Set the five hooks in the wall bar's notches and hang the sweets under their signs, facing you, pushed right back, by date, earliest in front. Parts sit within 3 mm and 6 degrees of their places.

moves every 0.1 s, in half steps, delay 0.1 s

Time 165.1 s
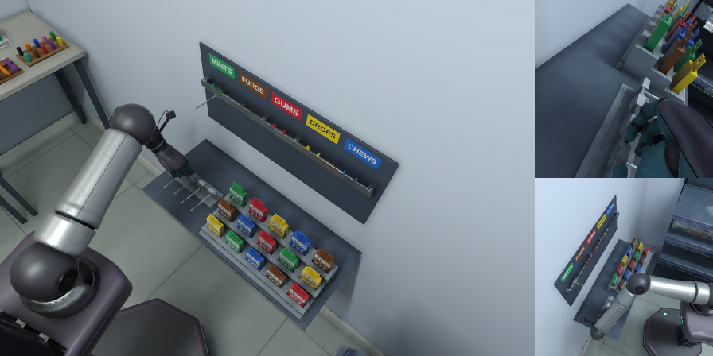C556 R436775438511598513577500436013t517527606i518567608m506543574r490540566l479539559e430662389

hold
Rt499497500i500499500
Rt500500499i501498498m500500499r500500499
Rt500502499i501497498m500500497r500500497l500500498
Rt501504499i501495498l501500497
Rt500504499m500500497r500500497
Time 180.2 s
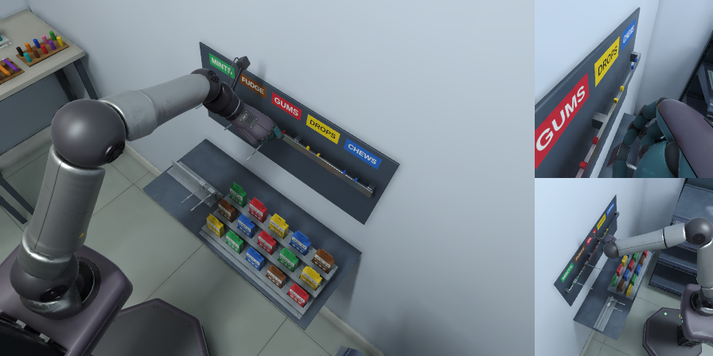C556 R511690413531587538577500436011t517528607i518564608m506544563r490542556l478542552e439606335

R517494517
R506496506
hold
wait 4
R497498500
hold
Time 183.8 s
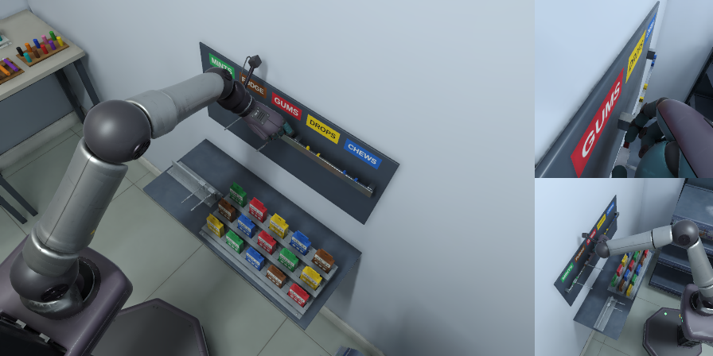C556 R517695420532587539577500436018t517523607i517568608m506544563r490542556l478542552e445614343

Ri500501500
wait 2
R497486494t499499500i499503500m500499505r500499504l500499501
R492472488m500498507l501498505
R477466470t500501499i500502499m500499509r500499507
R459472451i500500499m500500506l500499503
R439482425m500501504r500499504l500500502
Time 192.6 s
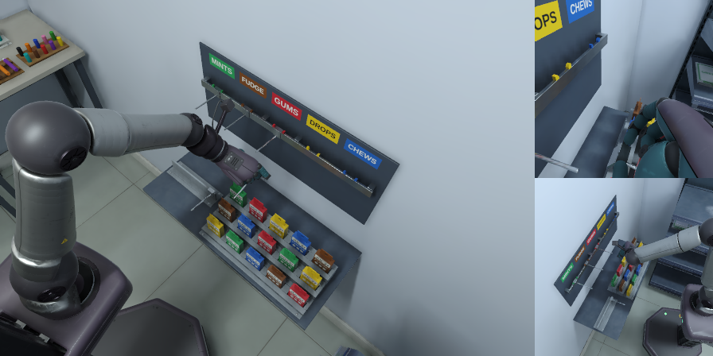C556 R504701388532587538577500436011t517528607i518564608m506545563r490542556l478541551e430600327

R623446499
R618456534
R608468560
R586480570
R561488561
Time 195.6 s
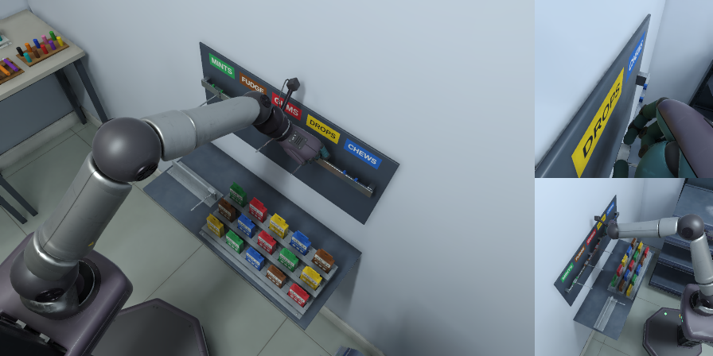C556 R540695401532587538577500436010t517529606i517565609m506545563r490543556l478541551e451614334

hold
Rt500503499i501496499
Rt499500500i500499500
Rt500498500i500502500
Rt499496500i499504500
Rt500496500
Rt500498500
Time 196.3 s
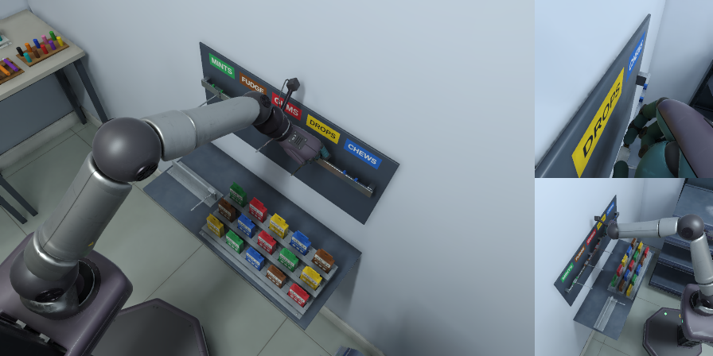C556 R540695401532587538577500436012t517527606i518566608m506545563r490543556l478541551e451614334

Ri499503500
Ri500503500
hold
Ri500502501
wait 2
R494484494t500499500i499503500m500499505r500498503l500500503
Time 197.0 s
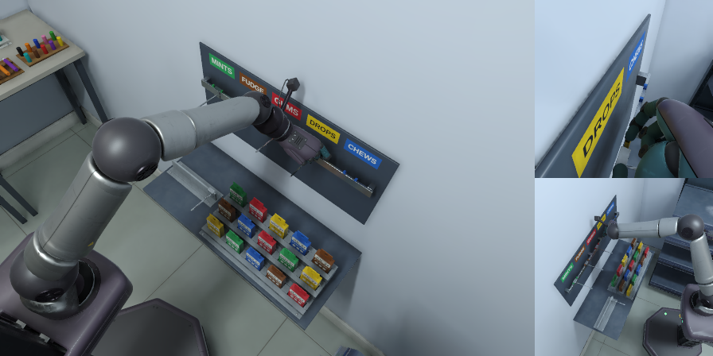C556 R540695401532587538577500436017t517525606i517570608m506545563r490543556l478541551e451614334

R490472487m500498507r500499503l500499503
R477466470i500501499m500499509r500498507l501498506
R459472451501500501500t500499500i500498499m500500506r500500504l500499503
R435484426m500501504r500500504
R420494408r500500502l500500502
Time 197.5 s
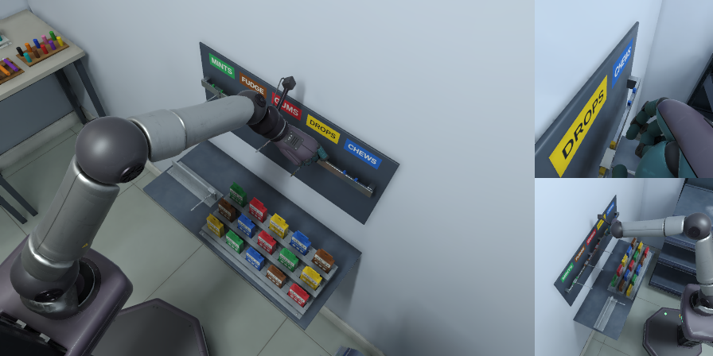C556 R535691396532586539577500436018t517524606i517571608m506543572r490541562l478540556e447610331

R406506402r500500502
R397516407m500500501r500500502
R388532432499500501500l501500502
R383548462497500503500r500499501
R384562500496500504500r500499501
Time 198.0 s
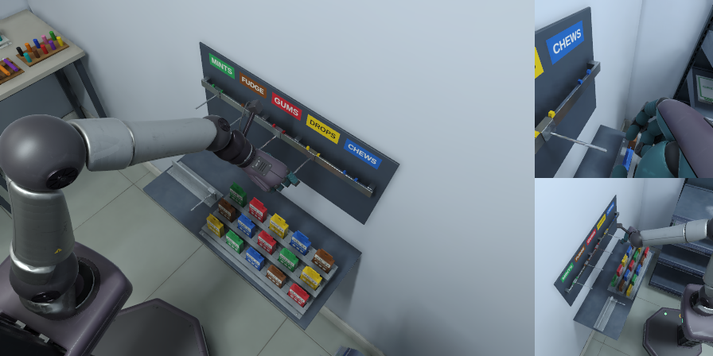C556 R515693378532586539577500436018t517524606i517570608m506544574r490541565l478540559e431599320

R390572530496500504500
R398578553496500504500l500499500
R402580563496500504500
R404578567496500504500
R404578567496500504500
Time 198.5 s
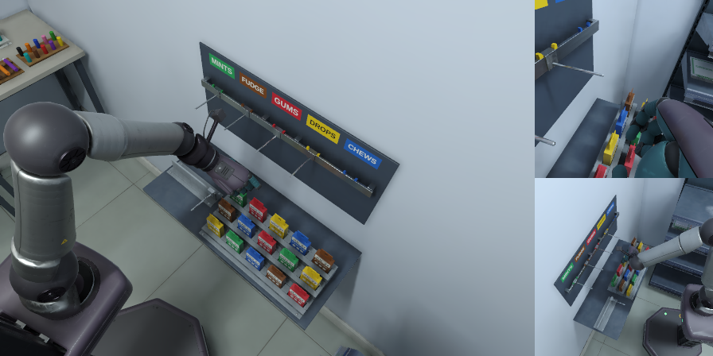C556 R493709386530588536577500436018t517524606i517570608m506544574r490540566l478539559e430600327

R404578567496500504500
R404578567496500504500
R405580566
R408582566496500504500
R415590565494500506500
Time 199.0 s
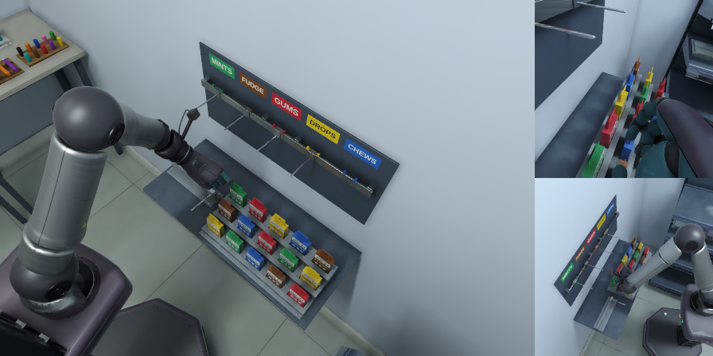C556 R473726400528590533577500436018t517524606i517570608m506544574r490540566l478539559e436609344

R428600561491500508500
R449612554486500511500
R469622546480500517500
R492626538477500519500
R506624530478498521500
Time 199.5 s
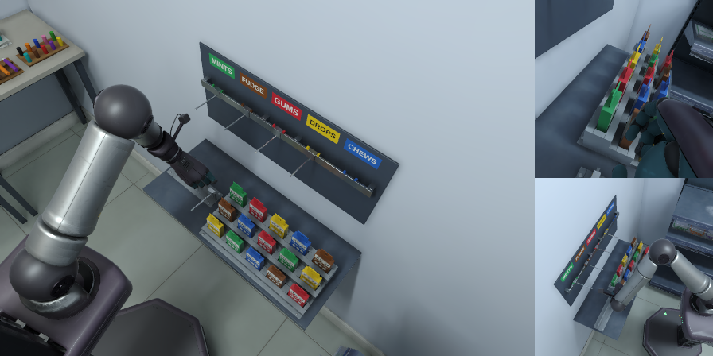C556 R461748412521595524577500436018t517524606i517570608m506544574r490540566l478539559e439626365

R512600519483498517500
R511572512487500512500
R507540504493500507500
hold
hold
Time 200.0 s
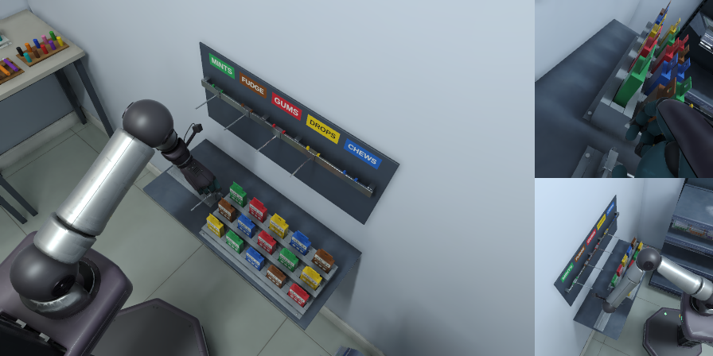C556 R462766416511598513577500436018t517524606i517570608m506544574r490540566l478539559e445644374

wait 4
R501498499
hold
hold
R501510499
R501524499
R501536499
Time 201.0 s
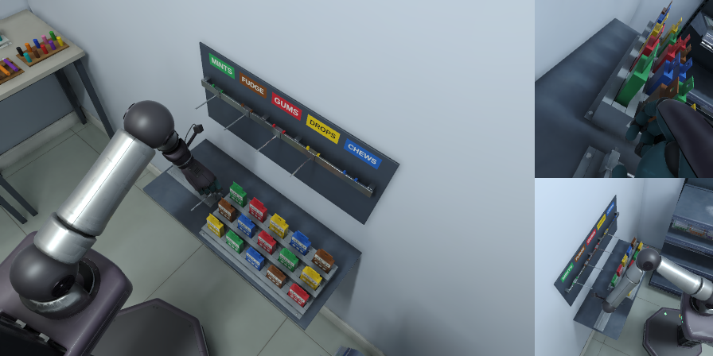C556 R463767416511598513577500436018t517524606i517570608m506544574r490540566l478539559e445645374

R500540497
R500536497
R500528497
R500518497
hold
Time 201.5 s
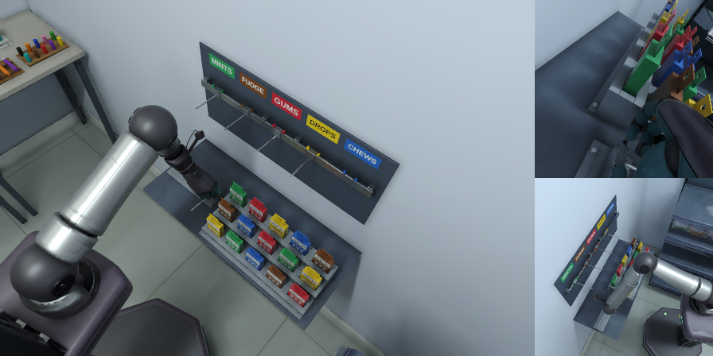C556 R463774416511598513577500436018t517524606i517570608m506544574r490540566l478539559e446651377

hold
Rt500505500i500495500
hold
hold
Ri501495500
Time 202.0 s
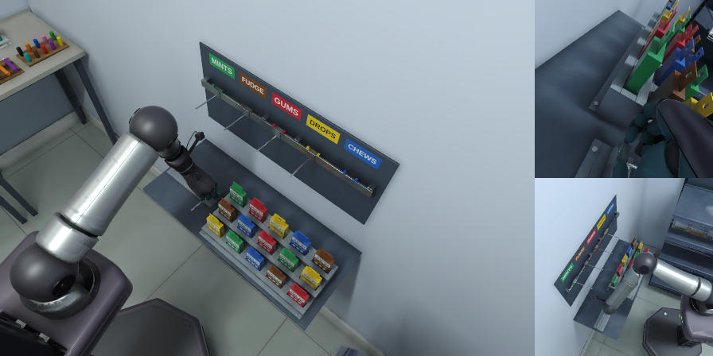C556 R463775416511598513577500436012t517528606i517566608m506544574r490540566l478539559e446651377

hold
Ri500499500
Rt500500499i500499499
Rt500503498i500497498m500500497r500500497l501501498
Rt501505498i501495497
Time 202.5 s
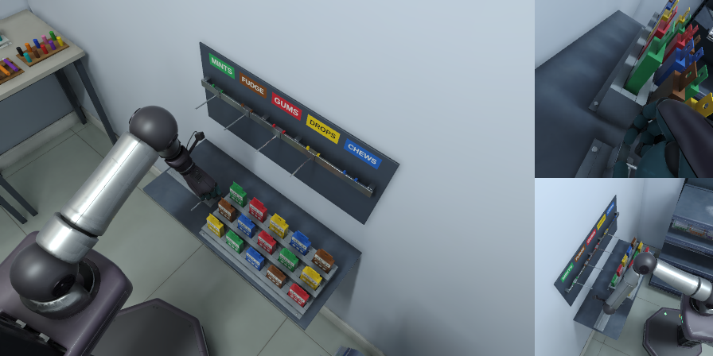C556 R463775416511598513577500436011t517528606i518564608m506544574r490540566l478539559e446651377

Rm500500497r500500497l501501497
Rt500506498i501493497m500500497r500500497
Rm500500497l500500498
Rm500500497r500500497l500500498
Rm500500497r500500497l500500498
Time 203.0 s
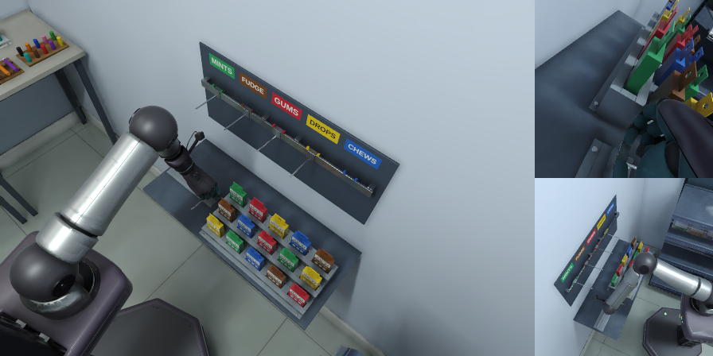C556 R463775416511598513577500436010t517529607i518564608m506544569r490540561l479540556e446651377

hold
R500492497m500500497r500501497l500501498
R500478497
R500462497m500500497l500501498
R500446497
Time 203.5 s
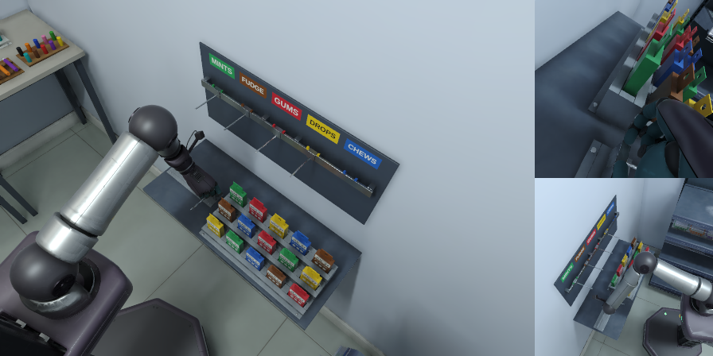C556 R463773416511598513577500436010t517529607i518564608m507544565r490541558l478541553e446651377

R497430494504500496500m500501498r500501499l500501499
R492410488513500490500
R485392481522500482500
R481376474527500477500i501493498r499501499l500500499
R488368467529500475500
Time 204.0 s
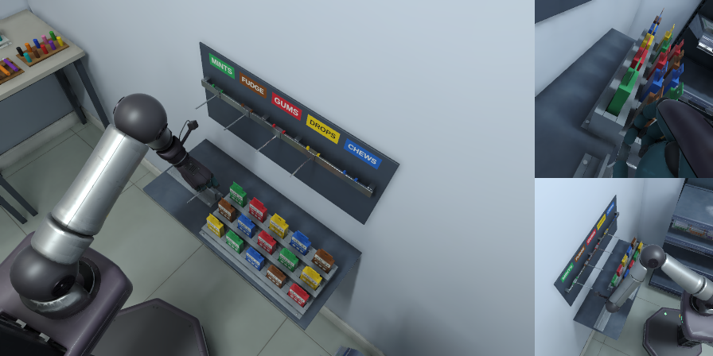C556 R462756414517596521577500436011t517529607i518564608m507545563r490542557l478542551e443637371

R502366459529500475500e459394426
R528374451525500479500
R557388440519500485500
R581406434
R599424430
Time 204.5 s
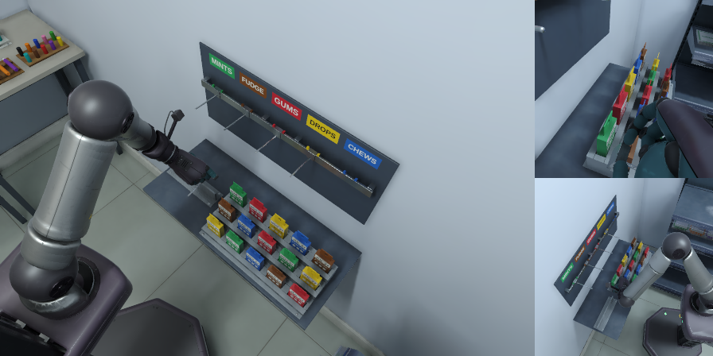C556 R466730406531587538577500436011t517529607i517564608m507545563r489543556l478542551e435615356

R609436429
R613442428
R613444428
R615442426
R613442428
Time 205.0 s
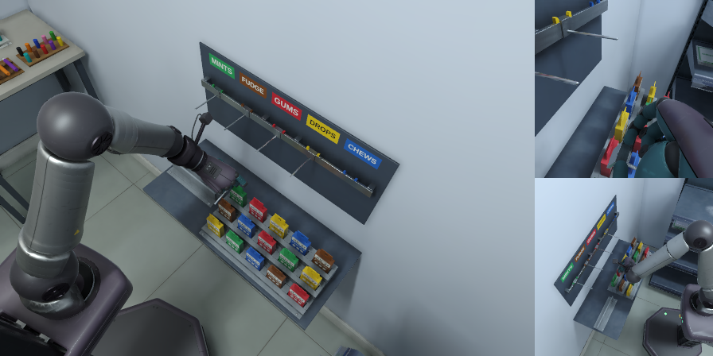C556 R489717392531587539577500436011t517529607i517564608m507545563r489543556l478542551e434605337

R615442426500502497500
R613444428
R613444428
R613442428500500500500
R615442426
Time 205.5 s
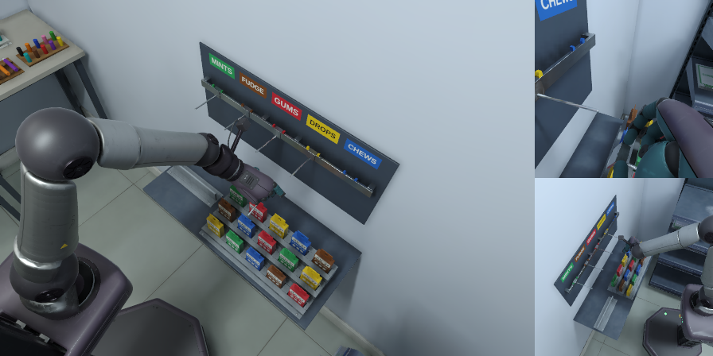C556 R513705377532587538577500436011t517529607i517564608m507545563r489543556l478542551e433601326

R616442431
R619442439
R623446460
R626450490
R621460525
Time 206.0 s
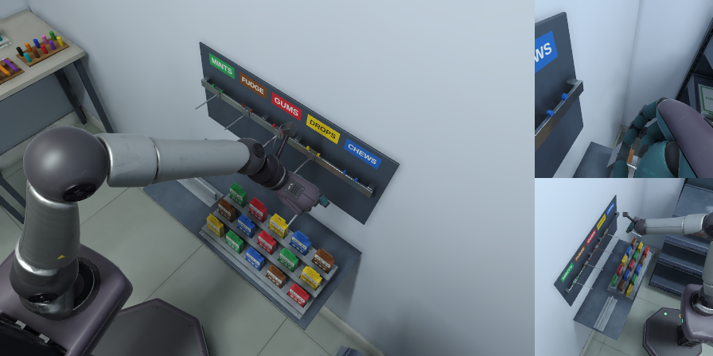C556 R539694366532587538577500436011t517529607i517564608m507545563r489543556l478542551e438602319

R610470558
R590480569
R565488562
R537492542
R515494522
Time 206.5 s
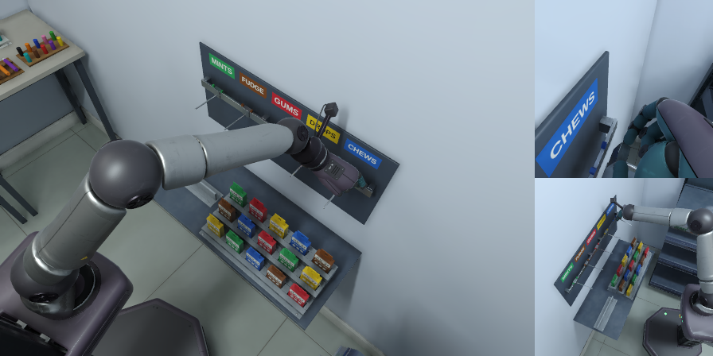C556 R559689377531587538577500436011t517529607i517564608m507545563r489543556l478542551e453612322

hold
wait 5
R496498498
hold
hold
R499506501
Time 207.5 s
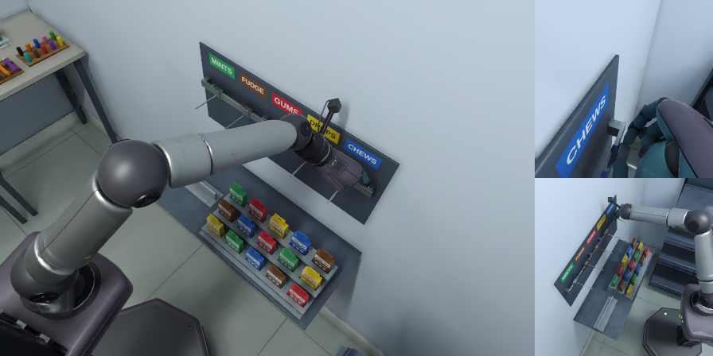C556 R560689378532587538577500436011t517529607i517564608m507545563r489543556l478542551e455614324

R500514503
R501518504
R503516506
R505510509
R507504510
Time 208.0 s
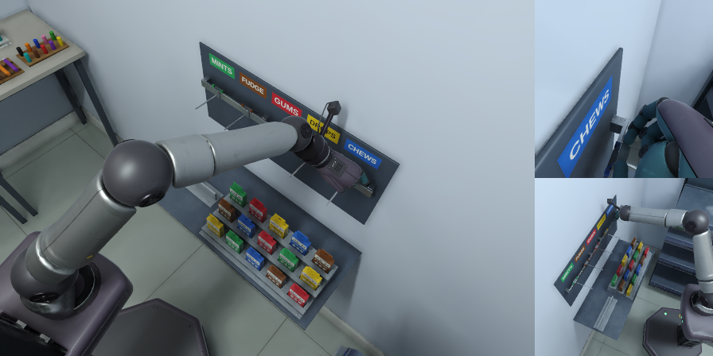C556 R561692379532587538577500436011t517529607i517564608m507545563r489543556l478542551e456616325

R507504510
R505508509
R503514506
R500516503
R499510501
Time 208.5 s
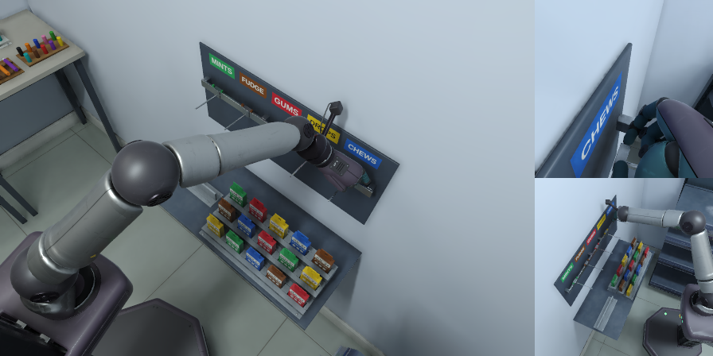C556 R563694381532587538577500436011t517529607i517564608m507545563r489543556l478542551e458618326

R497506500
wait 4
Rt500503498i501496498
Rt499500500i500499500
Rt500498500i500502500
Rt499495500i499504500
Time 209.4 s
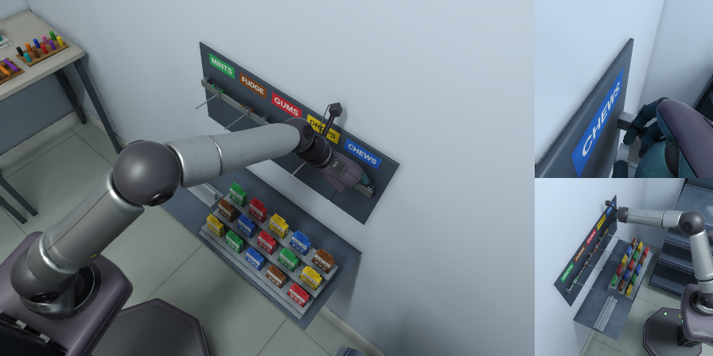C556 R562695382532587538577500436011t517529607i518564608m507545563r489543556l478542551e459619327

hold
hold
Ri500503500
hold
R499498499i500502501
hold
Rt500499501i499501501
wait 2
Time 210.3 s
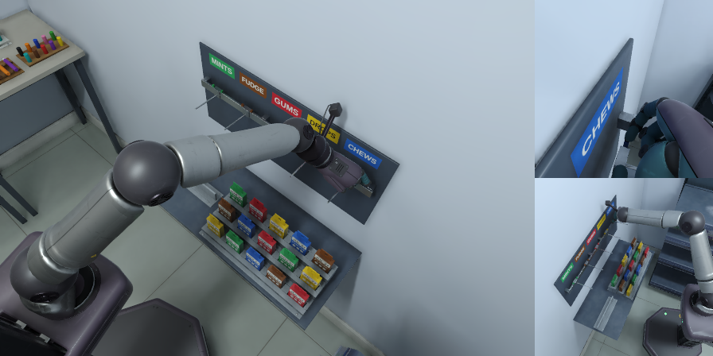C556 R562695382532587538577500436018t516524607i517569608m507545563r489543556l478542551e459619327

R496486496t500498500i499504500m500499505r500500503l501499504
R490474490m500498507r500499504l500499503
R478468474t501500499i500502499m500498508r501498507l501498506
R461470457i500499499m500500506r500499504l500499502
R442482434t500501500m500501505r500501504l500500502
R427492415i500498500r500500502l500500502
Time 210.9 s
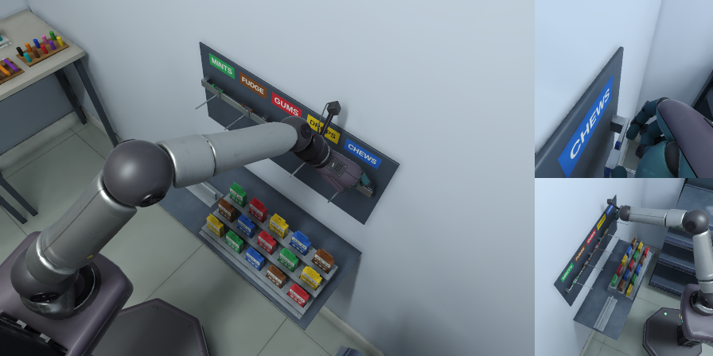C556 R560691378532587538577500436019t517523606i517572608m507543571r490541562l478540556e455615324

R414502405r500500502
R409510405
R402524411r500500502l501500502
R397540424500500500500
R394556444501500499500r500499501
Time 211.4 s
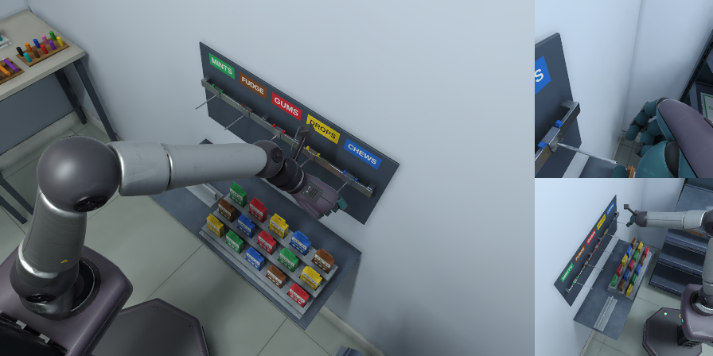C556 R543692360532586538577500436018t517524607i517570608m506544574r490541565l478540558e440603315

R395570459
R397582479504500499500
R400590491l500499500
R401594498504500499500e517508512
R404594501e534514509
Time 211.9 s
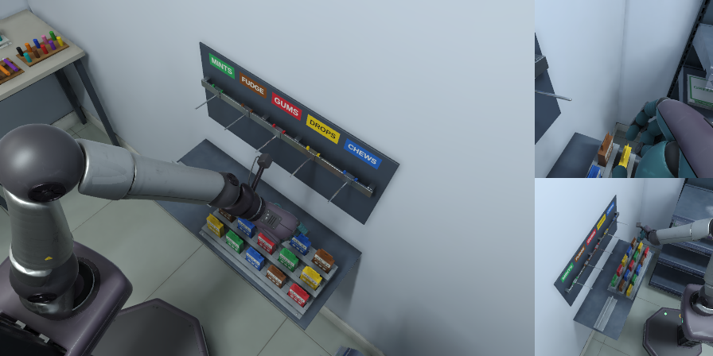C556 R522707352534585540577500436018t517524607i517570608m506544574r490540566l479539559e431599317

R407590504503500497500
R414584502503500497500
R431566503
R449546502504500499500
R470526501
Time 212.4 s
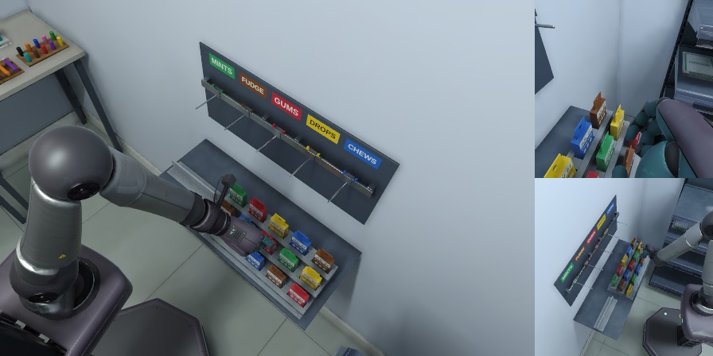C556 R504725352535584541577499436018t517524607i517570608m506544574r490540566l478539559e440603320

hold
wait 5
R500500497
hold
R501500499
hold
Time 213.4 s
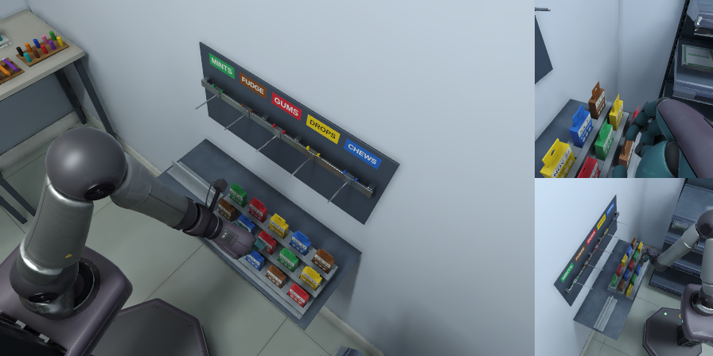C556 R500728353535584542577500436018t517524607i517570608m506544574r490540566l478539559e443605321

hold
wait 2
Rt501498504i500504506m499500504r500500501
Rt501489513i500515515m499501521r500498512l501499504
Rt501476517i501528516m498522542r498512541l501501526
Rt499470512i503530509m498555545r495543554l497524546
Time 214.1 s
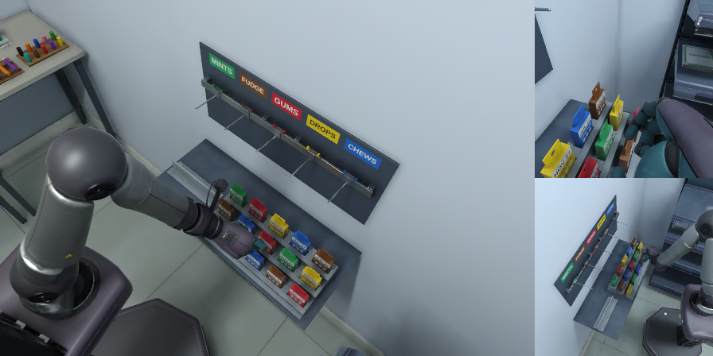C556 R501728353535584542577500436023t517521612i516575615m506543580r490539568l479538560e443605321

Rt500475504i505519502m499554530r497566541l492559540
Rt498486500m500538510r499550518l492563518
Rt498494499i502502500m500519500r502530500l497541499
Rr501511498l500517494
R499500499t499510501i500493501m500494499r500498499l501495502
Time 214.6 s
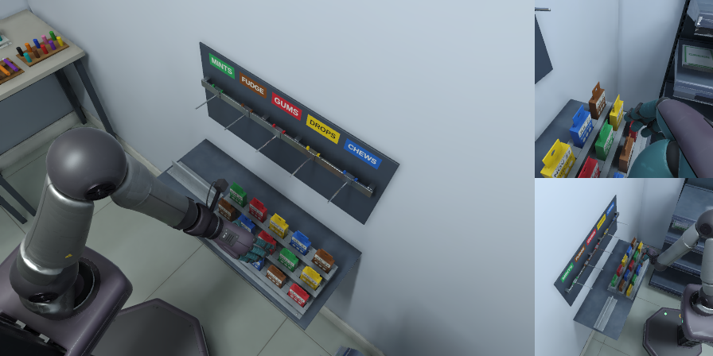C556 R500728353535584542577500436096t516488623i521605624m504601626r487600623l472599605e443605321

R499514499t500512501i500488501m500488500r500489500l500491504
R499532499t500513501i500486501m500488500l500490505
R501566499t500508500i500492500m500499500l499500500
R503594500t500506500i500498500m500498500r500494500l500499500
R501616501t500504500i500497500m500495500r500497500e614604529
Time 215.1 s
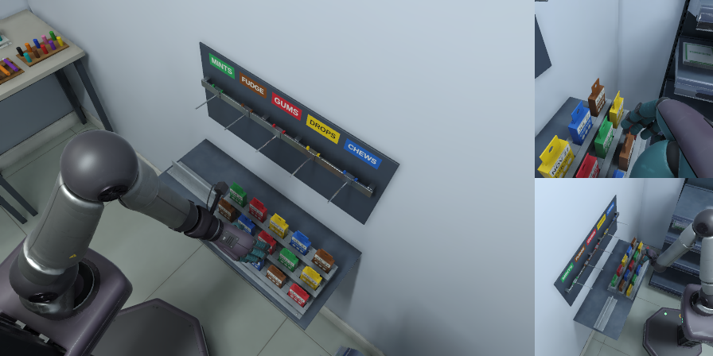C556 R501733353535584542577500436075t515502624i521591626m504593625r488593622l472591609e448608322

R501620501i500497500m500495500r500496500e608614529
R500600500i499500500m500501500e584600522
R500572500t500506500i500498500m500501500
R497540500t499500500i500501500m500499500
Rt500504500i500497500m500497500
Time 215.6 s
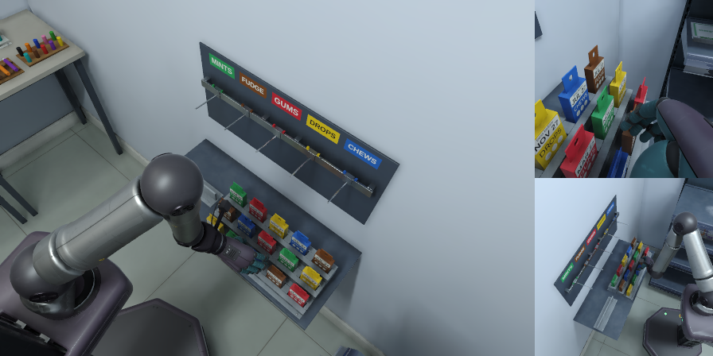C556 R501755353535584542577500436069t515506624i521589626m504592625r488589622l473590609e467629328

Rt500498500i500499500m500497500
hold
hold
R500510500
R501522501t500499500
